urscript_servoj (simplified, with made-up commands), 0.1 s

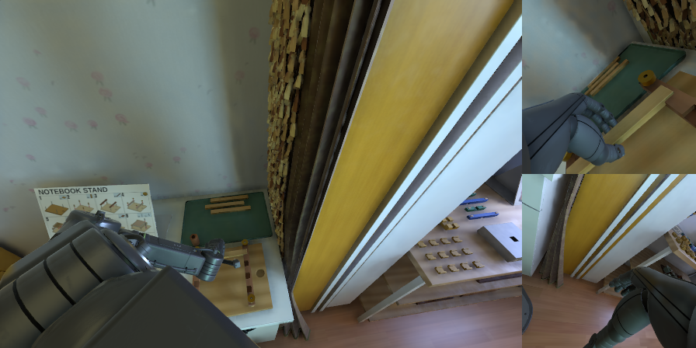R joints -25 38 -33 86 -10 -17 42, 222 -260 735, -9 -3 -100, 95 29 -10, 81, tips 13 -10 103, 18 89 104, 3 90 105, -11 90 102, -24 88 86. L joints -1 60 -60 102 -12 -64 121, 309 369 829, 3 3 -100, -73 -69 -4, 22, tips 12 -19 105, 20 -55 105, 5 -54 105, -9 -35 47, -18 -35 42. Torso joints 923. Base. Head 35 45. Camera 117 48 1596, 58 41 -70, 58 -81 0
right: servoj([-0.4312, 0.6703, -0.5794, 1.5007, -0.1711, -0.2908, 0.7395])
right: rq_move(0)
right: set_thumb([0.013, -0.010, 0.103])
right: set_index([0.018, 0.089, 0.104])
right: set_middle([0.003, 0.090, 0.105])
right: set_ring([-0.011, 0.090, 0.102])
right: set_little([-0.024, 0.088, 0.086])
left: servoj([-0.0131, 1.0400, -1.0517, 1.7791, -0.2154, -1.1086, 2.1087])
left: rq_move(184)
left: set_thumb([0.012, -0.019, 0.105])
left: set_index([0.020, -0.055, 0.105])
left: set_middle([0.005, -0.054, 0.105])
left: set_ring([-0.009, -0.035, 0.047])
left: set_little([-0.018, -0.035, 0.042])
set_torso([0.923])
set_base([0.000, 0.000, 0.0000])
set_head([0.6188, 0.7791])

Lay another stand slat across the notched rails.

left: rq_move(168)
left: set_index([0.020, -0.058, 0.105])
left: set_middle([0.005, -0.060, 0.105])
left: set_ring([-0.009, -0.034, 0.050])
left: set_little([-0.018, -0.033, 0.045])
set_base([0.000, 0.000, 0.0004])
set_head([0.6167, 0.7785])
